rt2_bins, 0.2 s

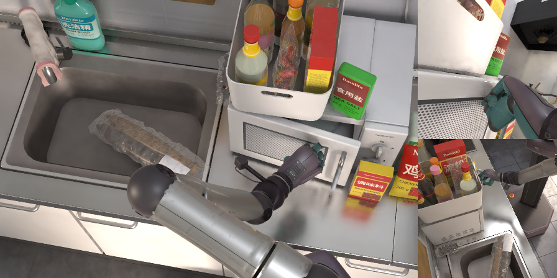R 394 -273 966, 36 -61 -70, -12 -78 62, 0, tips 21 44 80, 18 45 123, 6 43 74, -10 40 66, -22 39 60. Camera -64 230 2476, 37 -19 -91, -56 -83 -6

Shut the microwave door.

0 133 121 128 128 128 129 255 128 128 128 128 128 128 128 128 128 128 128 128 128 128 128
